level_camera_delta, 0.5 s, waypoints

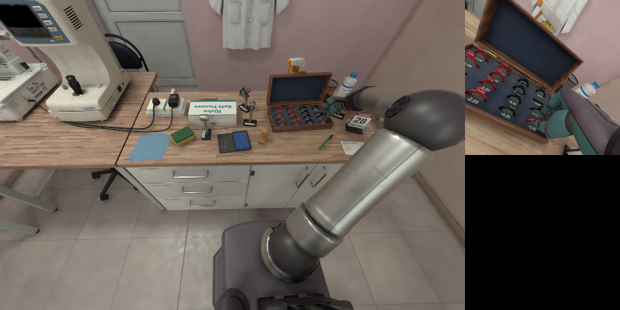R 443 544 615, -1 100 9, 3 -9 100, 0, tips 15 39 125, 17 54 126, 6 44 74, -10 40 66, -21 39 59. Base. Head -3 54. Camera 606, 0 81 58, 100 0 0

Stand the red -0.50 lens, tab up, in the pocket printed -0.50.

R498484500501500500500t501507498i501491498m500500496r500500496l501500497 B500500500
